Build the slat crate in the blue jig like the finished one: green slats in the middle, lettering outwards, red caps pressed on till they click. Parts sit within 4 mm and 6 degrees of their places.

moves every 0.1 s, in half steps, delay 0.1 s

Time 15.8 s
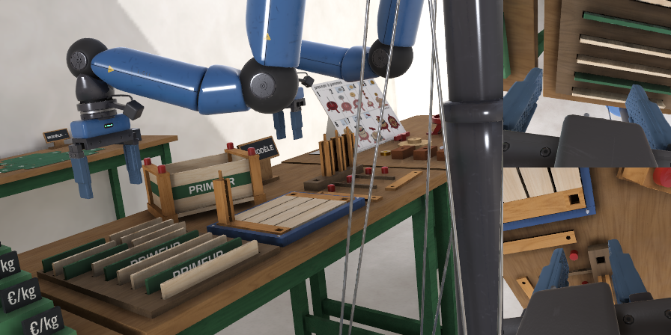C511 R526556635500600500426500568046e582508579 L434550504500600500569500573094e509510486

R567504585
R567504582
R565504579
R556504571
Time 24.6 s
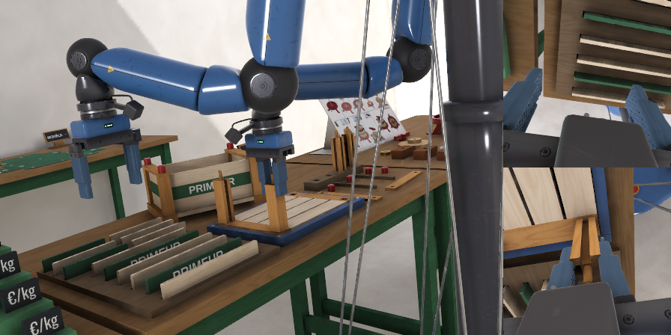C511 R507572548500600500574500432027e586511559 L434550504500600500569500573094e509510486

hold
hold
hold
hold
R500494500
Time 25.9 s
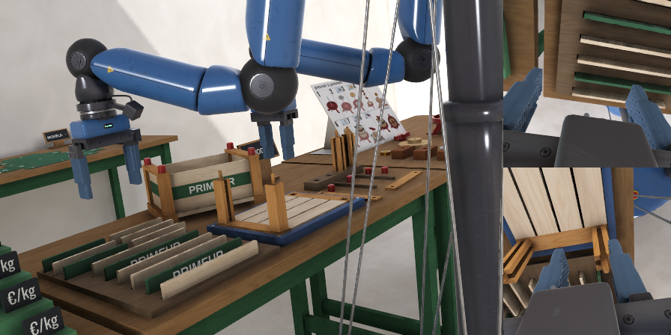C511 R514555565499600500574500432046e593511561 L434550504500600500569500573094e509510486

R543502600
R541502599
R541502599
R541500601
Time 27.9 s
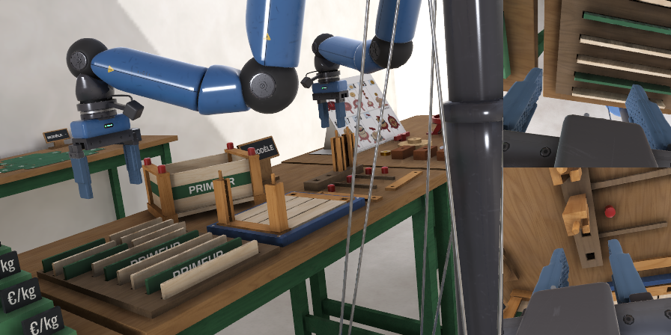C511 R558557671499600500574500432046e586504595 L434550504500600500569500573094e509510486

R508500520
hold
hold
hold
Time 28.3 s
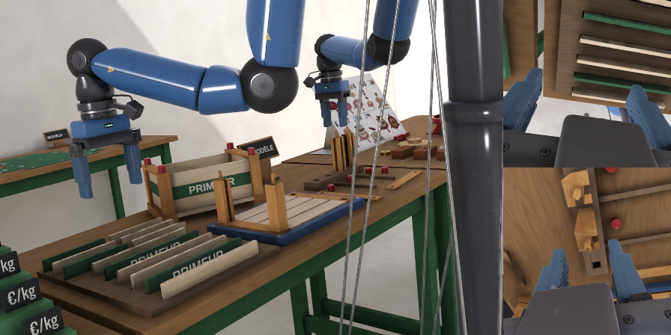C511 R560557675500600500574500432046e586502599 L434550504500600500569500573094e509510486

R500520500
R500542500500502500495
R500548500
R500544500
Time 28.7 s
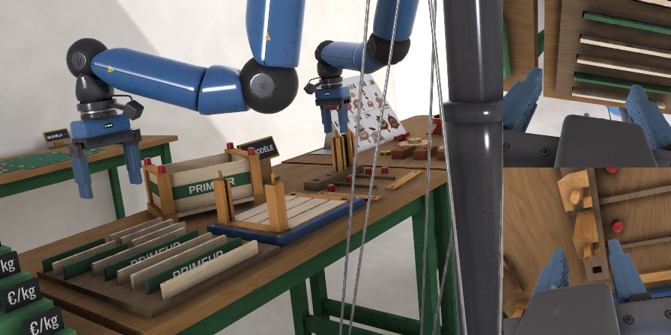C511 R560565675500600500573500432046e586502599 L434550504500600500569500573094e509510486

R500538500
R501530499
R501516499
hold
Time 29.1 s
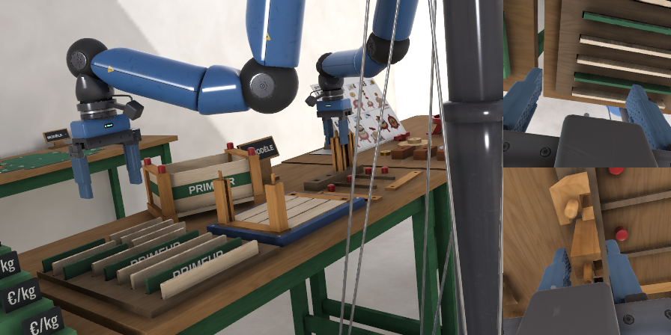C511 R560571675500600500573500432041e586502600 L434550504500600500569500573094e509510486

hold
R499500499500500500460
hold
hold
hold
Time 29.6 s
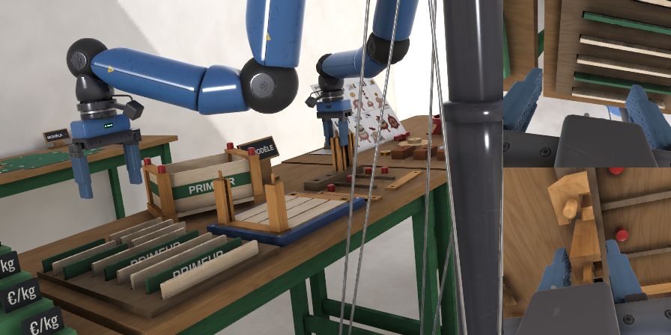C511 R560572675500600500573500432030e586502600 L434550504500600500569500573094e509510486

hold
hold
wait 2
R500488500
R500476500
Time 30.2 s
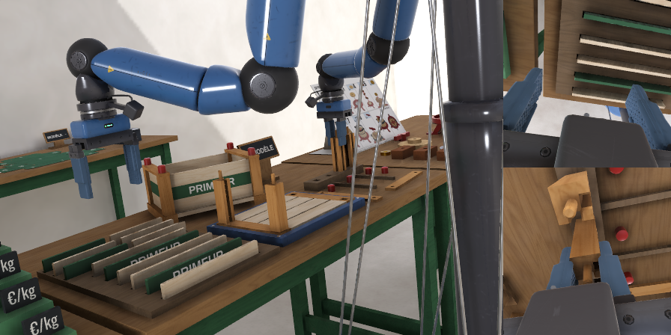C511 R560571675500600500573500432027e586502600 L434550504500600500569500573094e509510486

R500472500
R501472499
R500470494
R496472484
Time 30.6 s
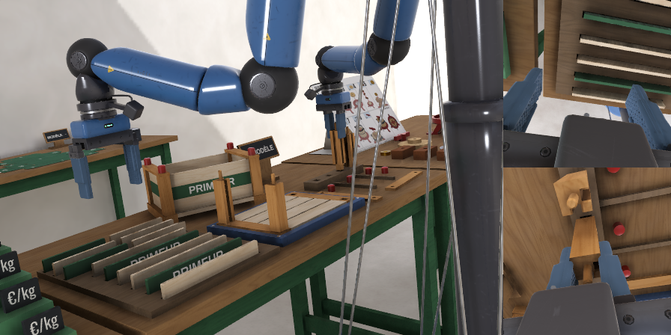C511 R560564674500600500573500432027e586502599 L434550504500600500569500573094e509510486

R487484457
R479496429
R475500413
R470500404
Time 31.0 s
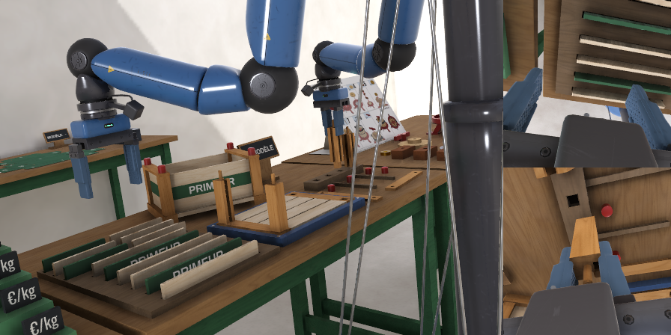C511 R556562663500600500573500432027e587505591 L434550504500600500569500573094e509510486

R464500404
R458500410
R450500415
R440502419
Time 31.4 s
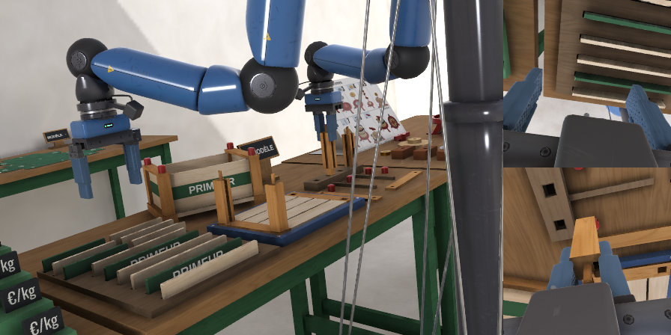C511 R546562640500600500573500432027e591510574 L434550504500600500569500573094e509510486

R431504428500498500500
R425506436
R421506449499500501500
R423508463
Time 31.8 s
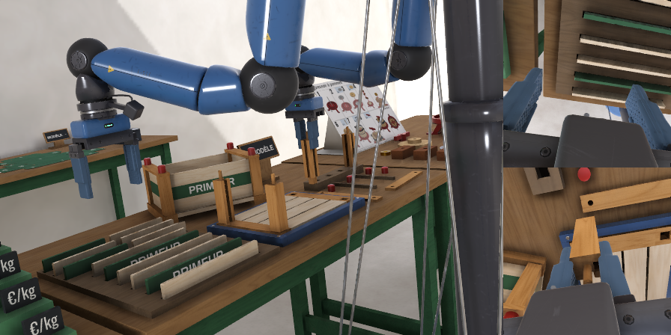C511 R530563625500600501574500432027e588510571 L434550504500600500569500573094e509510486

R440508474
R459504483
R479502492
hold
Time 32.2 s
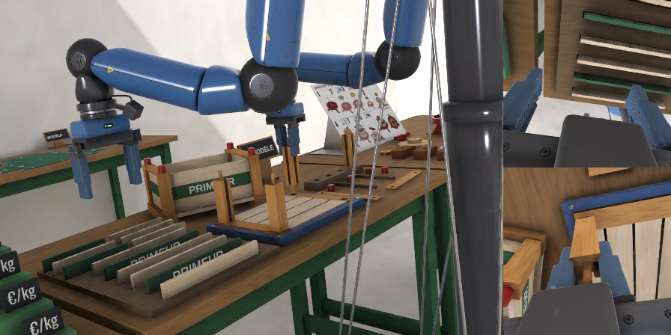C511 R520565621500600500573500432027e584509573 L434550504500600500569500573094e509510486

hold
hold
hold
R500504500
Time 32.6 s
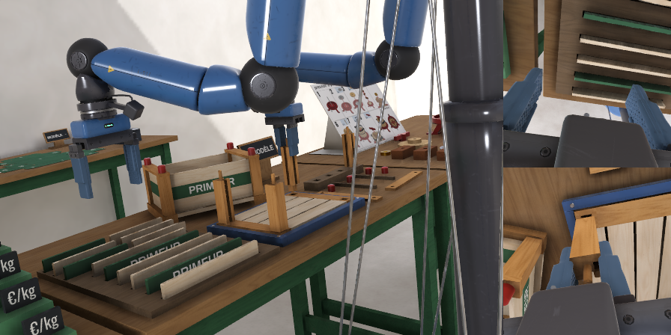C511 R520565621500600500573500432027e584509573 L434550504500600500569500573094e509510486

R500508500
R500510500
R500510500
R501510499
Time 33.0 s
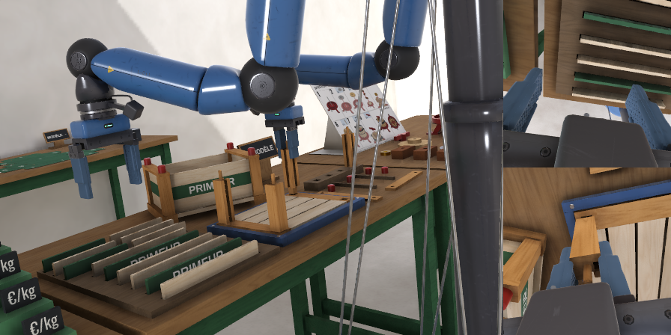C511 R520567621500600500574500432027e584509573 L434550504500600500569500573094e509510486

R501510499
R500510500
R500510500
R500510500
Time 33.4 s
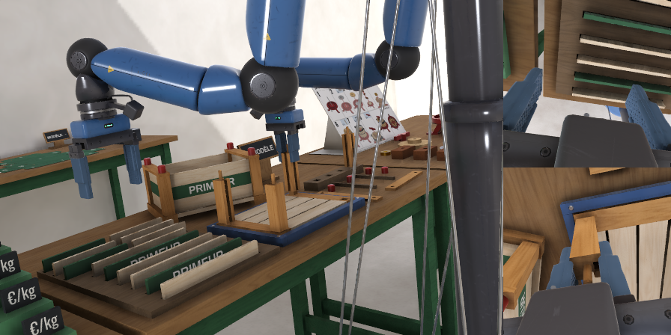C511 R520570621500600500574500432027e584509573 L434550504500600500569500573094e509510486

R500510500
R500510500
R500508500
hold
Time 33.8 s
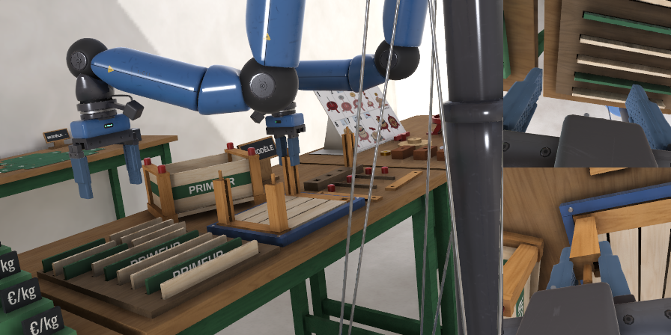C511 R520572621500600500574500432027e584509573 L434550504500600500569500573094e509510486

R500502500
hold
hold
R500502500500500500519
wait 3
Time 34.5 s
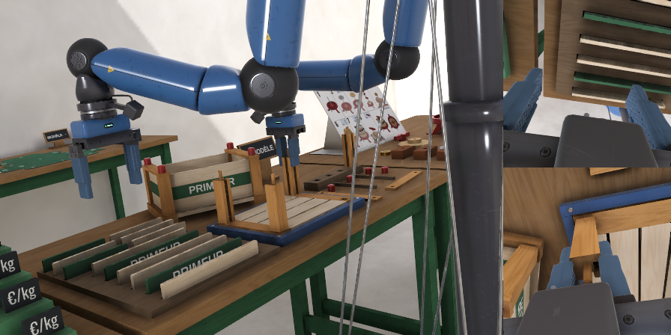C511 R520572621500600500574500432038e584509573 L434550504500600500569500573094e509510486

hold
hold
R500490500
R501468501
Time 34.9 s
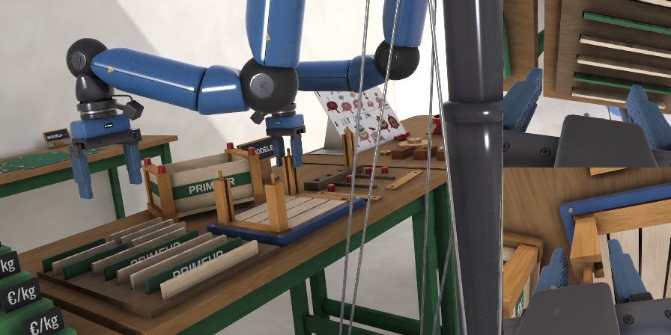C511 R520571621500600500574500432046e584509573 L434550504500600500569500573094e509510486

R510446510500492500500
R527436535500474500500
R544434558500460500500
R552432566500454500500
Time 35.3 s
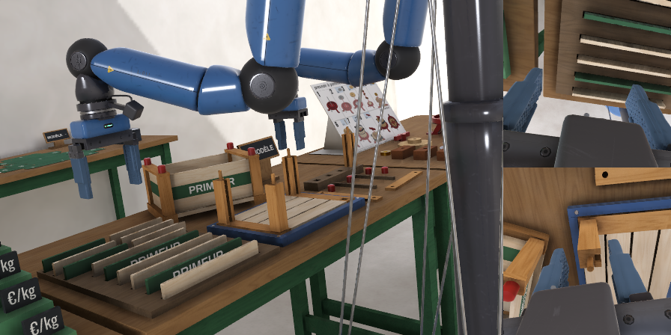C511 R525558628499600500584501446046e584509575 L434550504500600500569500573094e509510486

R555438569499452499500
R558450575500448497500
R560464581501444499500
R566486584501440499500
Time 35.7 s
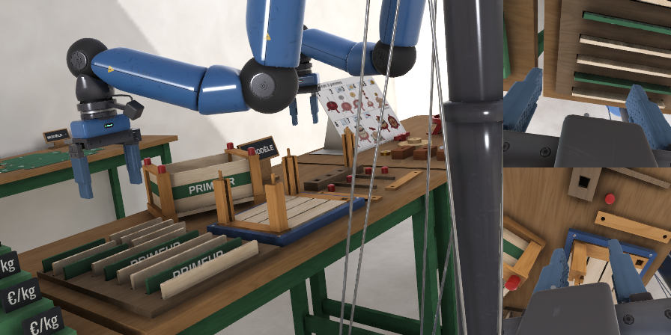C511 R538547645499600500599501484046e584508582 L434550504500600500569500573094e509510486

R567504585501440499500
R566518587500440500500
R564526585500440500500
R566528584501440499500
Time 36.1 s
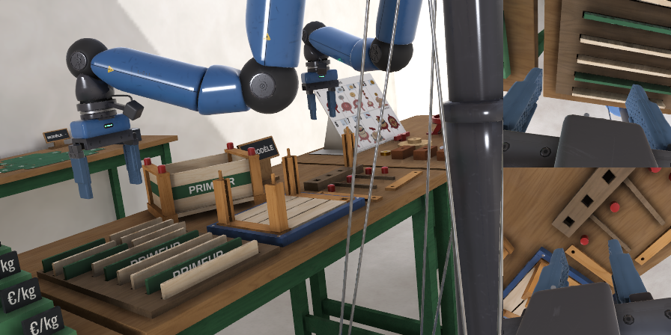C511 R553550664499600499596501529046e585505592 L434550504500600500569500573094e509510486

R564528582501442499500
R562528579501444499500
R553524571501450499500
R538518552501464499500
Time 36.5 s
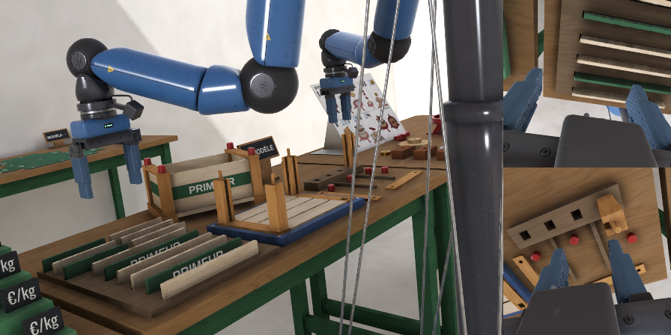C511 R565555680500600499578501563046e587501602 L434550504500600500569500573094e509510486

R523512533503478500500
R510504513503490500500
hold
hold
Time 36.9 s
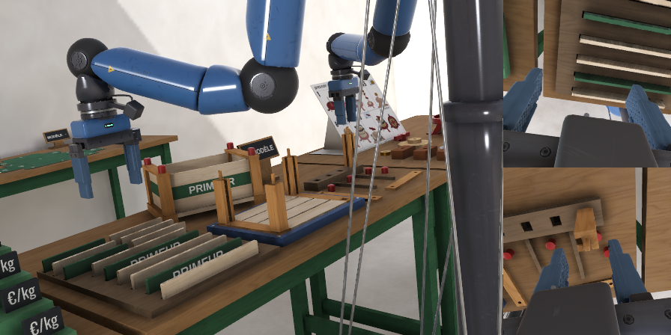C511 R570557686500600500568500573046e588498608 L434550504500600500569500573094e509510486

R500500500500500500500
hold
hold
R500520500
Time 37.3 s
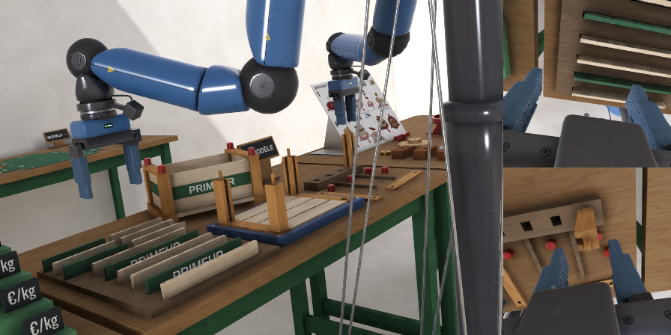C511 R570557686500600500568500573046e588498608 L434550504500600500569500573094e509510486

R500542500500502500495
R500548500
R500544500
R501540499
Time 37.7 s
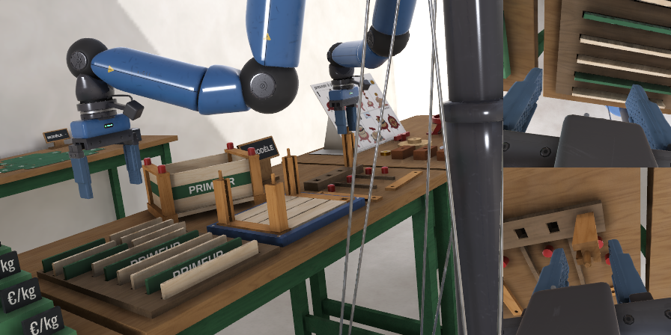C511 R570567686500600500569500573041e588497609 L434550504500600500569500573094e509510486

R501532499
R500518500
hold
hold
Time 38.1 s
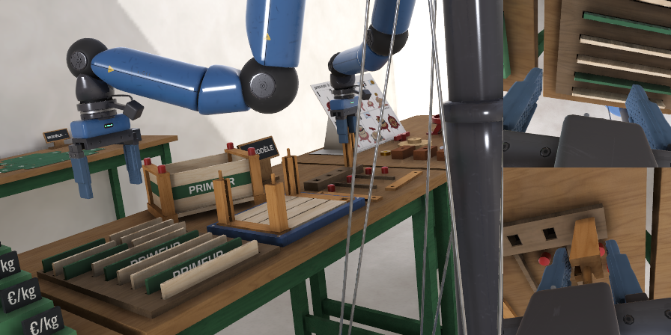C511 R570572686500600500569500573041e588496610 L434550504500600500569500573094e509510486

R500498500500500500460
hold
hold
hold
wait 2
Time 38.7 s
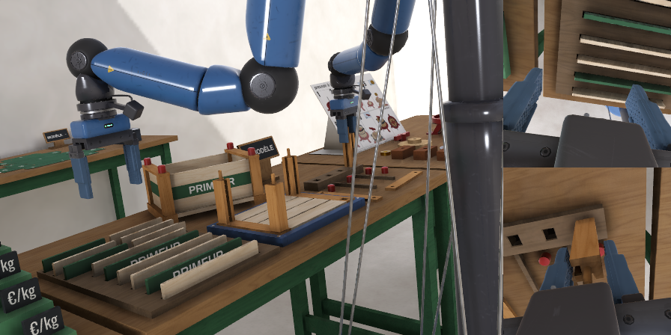C511 R570572686500600500569500573030e588496610 L434550504500600500569500573094e509510486

hold
hold
R501488499
R501476499
R499472499
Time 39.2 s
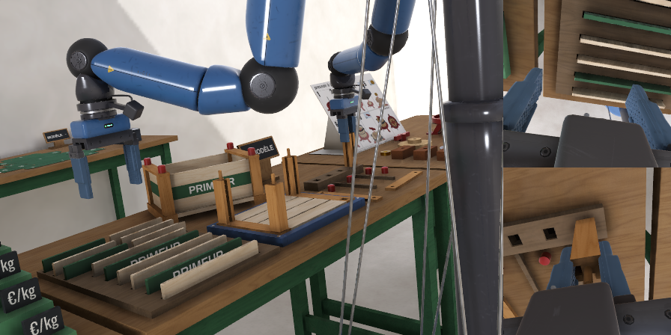C511 R570570686500600500569500573027e588497609 L434550504500600500569500573094e509510486

R500472497
R500472492500504500500
R500474480500510500500
R501484452500522500500
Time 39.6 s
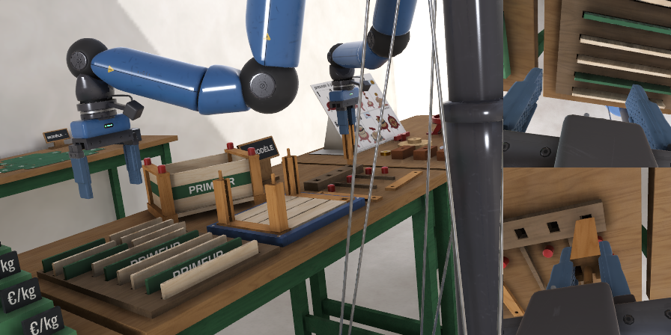C511 R570564685500600500570500571027e589499606 L434550504500600500569500573094e509510486

R505496421500534500500
R505500404500542500500
R504498397499546501500
R505500395499548501500
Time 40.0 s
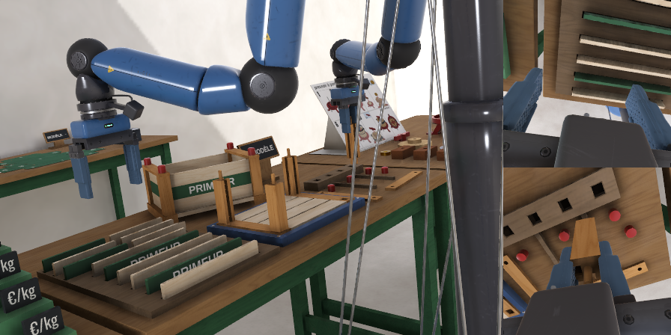C511 R571562667500600501587500549027e592507587 L434550504500600500569500573094e509510486

R504502397499548499500
R497502398499548499500
R487500399499548501500
R476502402499548501500
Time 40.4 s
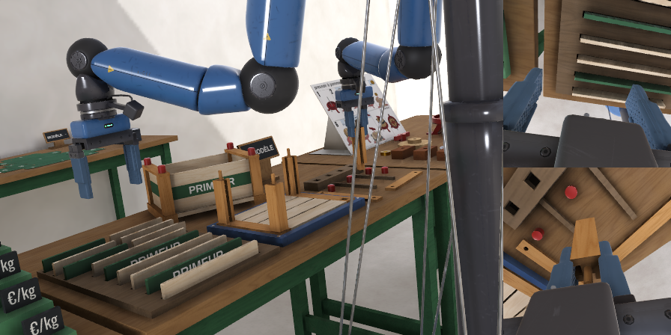C511 R571562647500600501598499519027e596511571 L434550504500600500569500573094e509510486

R466504403499550501500
R459504404499550501500
R457506406499548501500
R457506406499548501500
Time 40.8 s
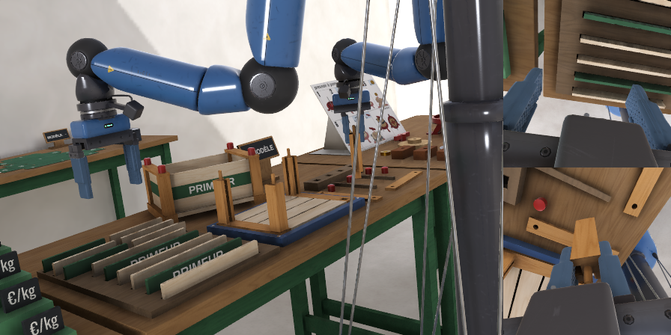C511 R563563622500600500597500476027e605511552 L434550504500600500569500573094e509510486

R457506408499548501500
R460506411499546501500
R462504420499542501500
R470504440499532501500
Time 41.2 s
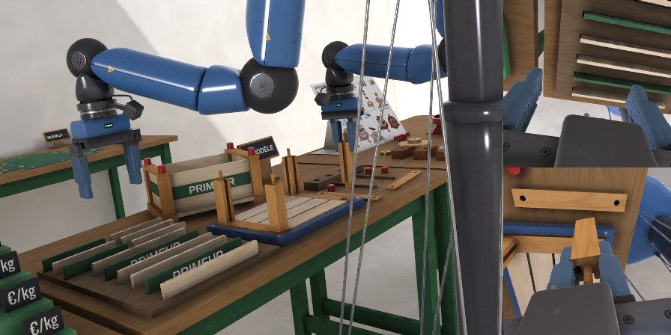C511 R554564602500600500583500444027e614509548 L434550504500600500569500573094e509510486

R480504458499522501500
R489502480
hold
hold
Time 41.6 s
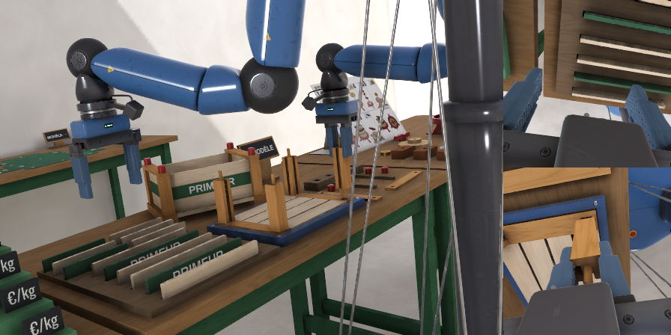C511 R550565594500600500574500433027e617509549 L434550504500600500569500573094e509510486

hold
R499500499
R499504499
R500508500
R499510501
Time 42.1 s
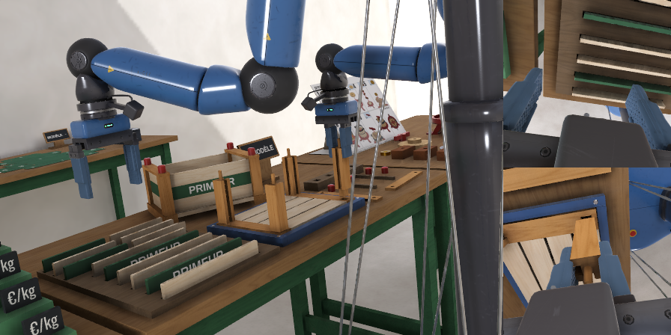C511 R550565594500600500574500433027e616509549 L434550504500600500569500573094e509510486

R499510501
R500510500
R500510500
R500512500
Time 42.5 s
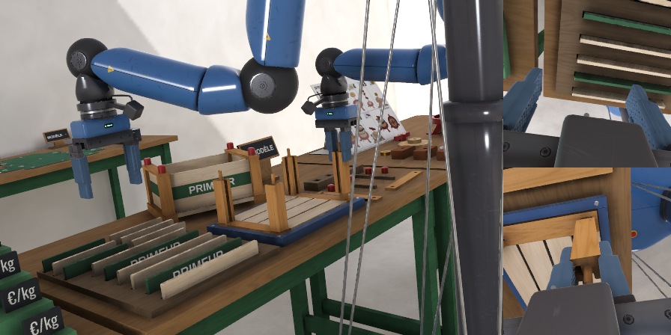C511 R550568594500600500574500433027e616509549 L434550504500600500569500573094e509510486

R500510500
R500510500
R500510500
R500510500
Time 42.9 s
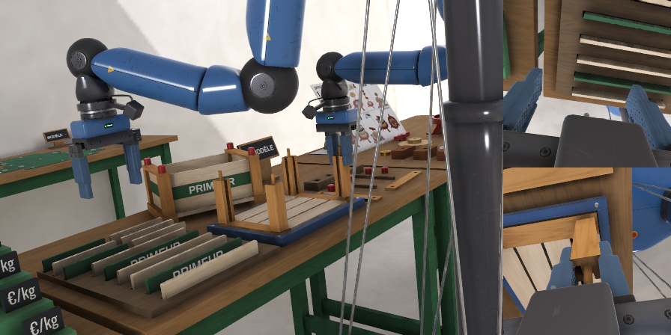C511 R550571594500600500574500433027e616509549 L434550504500600500569500573094e509510486

R500508500
R500504500
hold
hold
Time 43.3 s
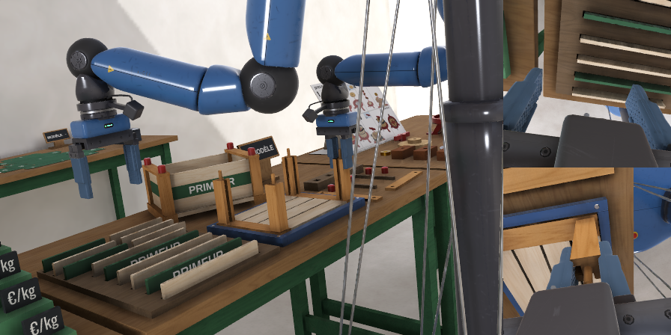C511 R550572594500600500574500433027e616509549 L434550504500600500569500573094e509510486

R500502500500502500519
hold
R500502500500500500500
hold
hold
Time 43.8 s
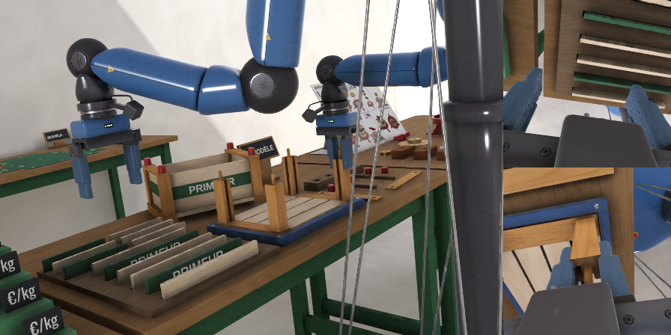C511 R550572594500600500574500433038e616509549 L434550504500600500569500573094e509510486

hold
R500490500 L506498500500504500460
R500466500 L518498502500516500460
R501442504 L534496504500530500460
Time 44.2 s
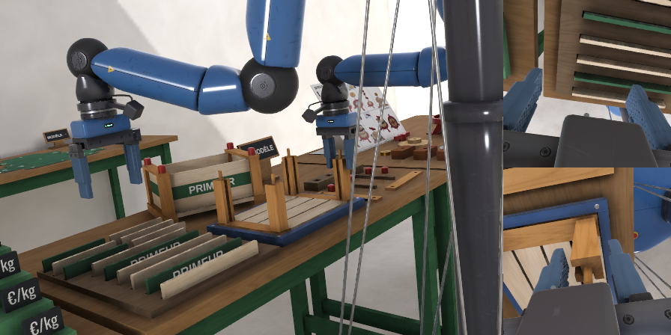C511 R550570594500600500574500433046e616509549 L435550504500600500571500570093e511510486

R508422517 L549494505500544500460
R517426539 L558496509500554500463
R529460571 L563500509500560500500
R537490597 L563506509500560500500
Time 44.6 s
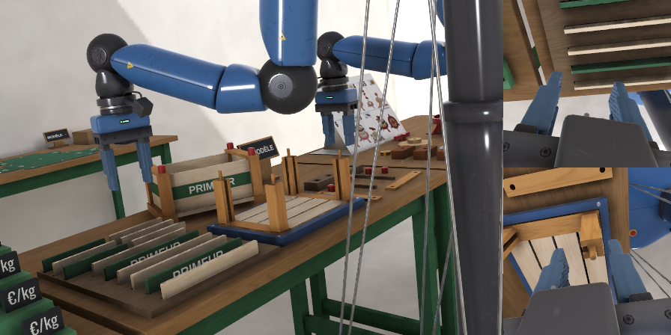C511 R553555600499600500574500433046e611510549 L446549506500600500591500541050e522511484

R541500604 L563516509500560500500
R543502606 L563526509500560500500
R543500606 L565534507500560500500
R543500606 L565542507500560500500
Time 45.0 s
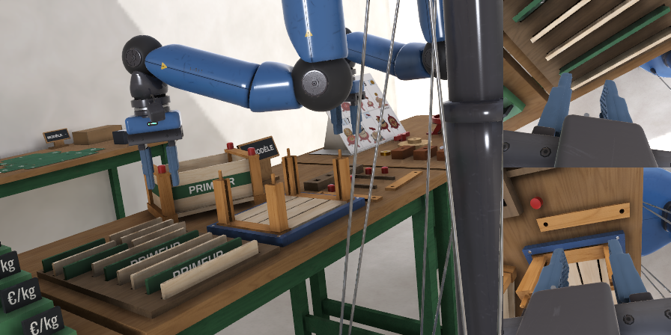C511 R562555623499600499574500433046e601511558 L460553508499600500600501495034e535511479

R543500606 L565554507500560497500
R543500606 L562560507500558497500
R541500601 L559560507500554500500
R535500589 L551552507501546501500
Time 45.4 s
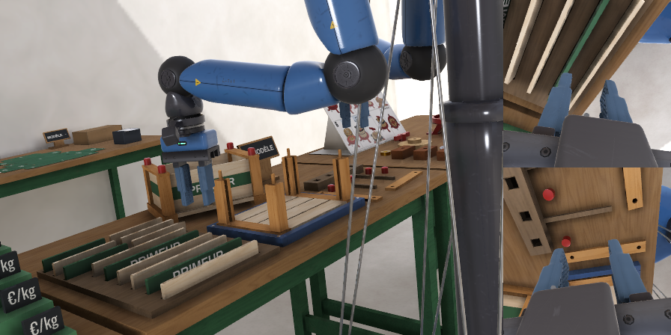C511 R571555647499600499574500433046e595510574 L474565509500600500587499451034e546508471

R525500567 L538540505501536501500
R516500543 L524524502500522500500
L510510499
L500502500501502499500
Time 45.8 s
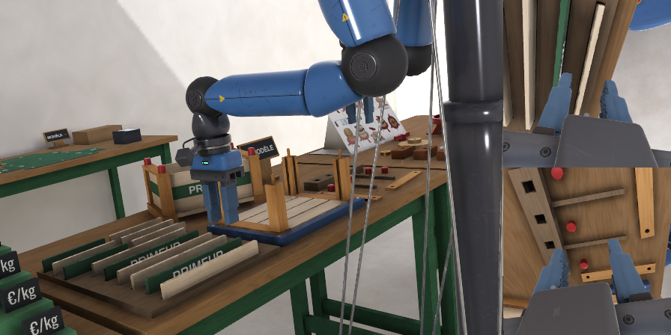C511 R576555660500600499574500433046e594509583 L482573510500600499574500432034e549507467

hold
R500500500
L496506496
L486520486
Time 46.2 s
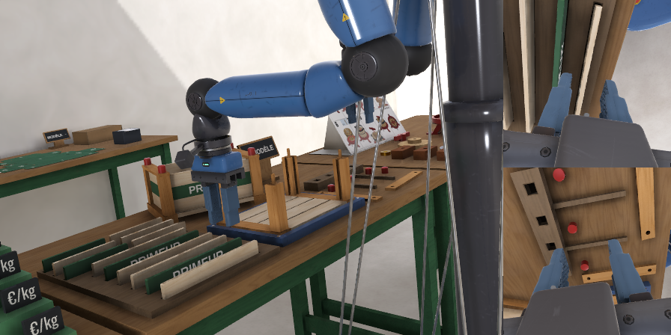C511 R576555659500600500574500433046e594509583 L481574510500600500573500432034e549507468

L478536474
L468550467
L470554468499500501486
L479550478
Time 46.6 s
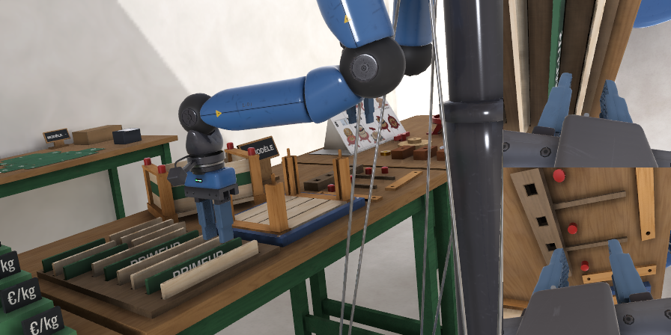C511 R576555659500600500574500433046e594509583 L476583504500600500573500432034e547508474

L492542488
L497536497
L500528500
hold
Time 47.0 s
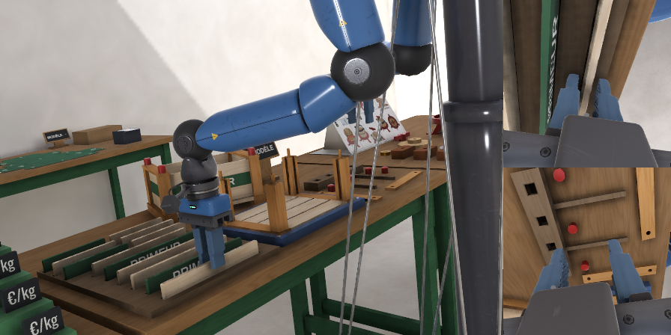C511 R576555659500600500574500433046e594509583 L474592502500600500573500432020e545509475

hold
L500500500500500500480
hold
hold
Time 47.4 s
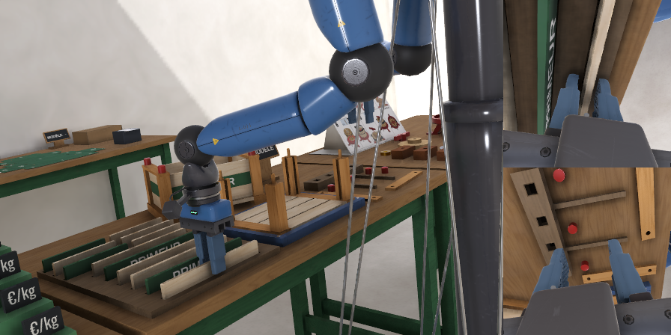C511 R576555659500600500574500433046e594509583 L474593502500600500573500432020e545509475

hold
hold
hold
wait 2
L501478499
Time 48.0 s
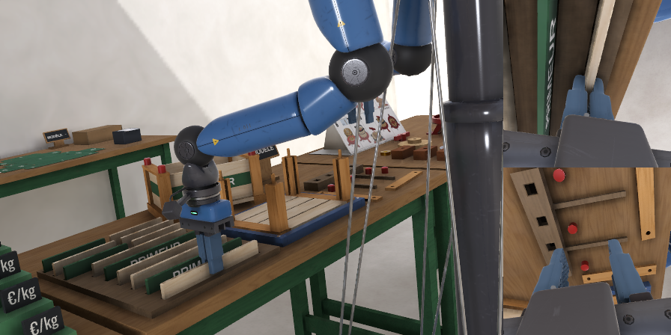C511 R576555659500600500574500433046e594509583 L474593502500600500573500432007e545509475

L506456500
L518438505
L531422509
L541412511
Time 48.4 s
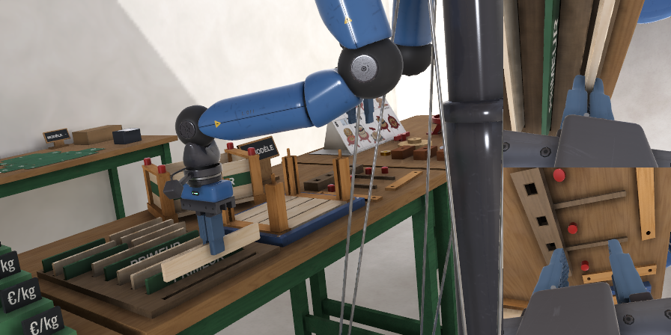C511 R576555659500600500574500433046e594509583 L478580503500600500573500432007e550507472

L546404511
L549404517
L552412525
L560434545
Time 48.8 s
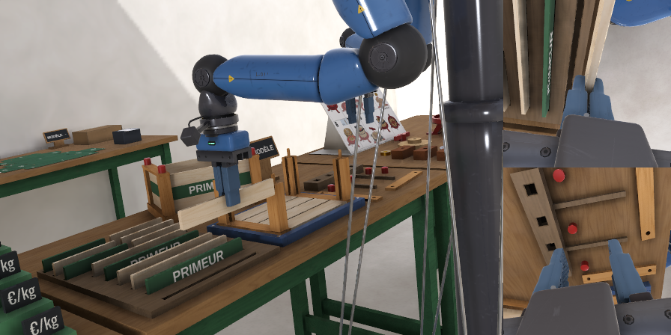C511 R576555659500600500574500433046e594509583 L489559507499600499573500432007e555504462

L568458565
L566482581
L563496589
L560500595
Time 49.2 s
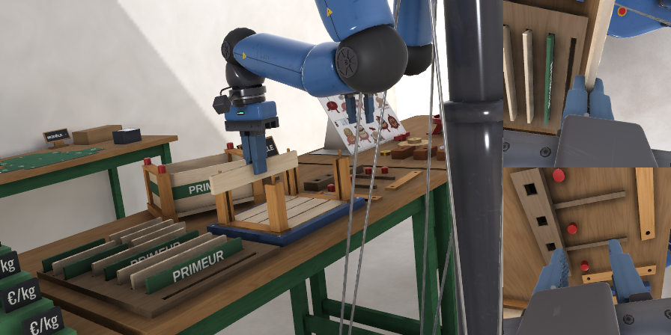C511 R576555659500600500574500433046e594509583 L503553523499600499573500432007e540505454

L556500599
L554502600
L554502600
L554500600501498499500
